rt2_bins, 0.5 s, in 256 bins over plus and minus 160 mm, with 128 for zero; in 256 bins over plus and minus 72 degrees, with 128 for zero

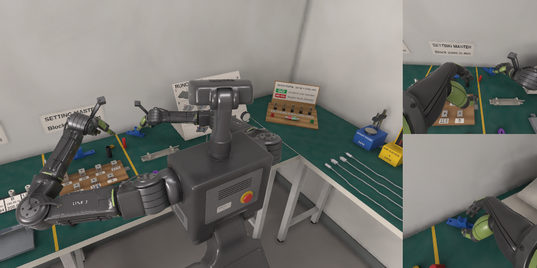R 708 27 70, 46 45 -77, 70 -71 0, 36, tips 15 21 124, 24 72 125, 7 72 126, -10 41 66, -21 39 60. L 496 226 233, 17 -62 -76, -97 -26 0, 40, tips 15 -19 124, 24 -74 126, 6 -75 125, -10 -40 67, -21 -39 59. Base. Camera -514 393 882, 70 -43 -57, -50 -86 2

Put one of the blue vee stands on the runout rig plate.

0 146 134 101 128 128 128 159 128 128 128 128 128 128 128 128 128 128 128 128 128 128 128 128 128 128 128 128 128 148 128 128 128 128 128 128 128 128 128 128 128 128 128 128 128 128 128 128
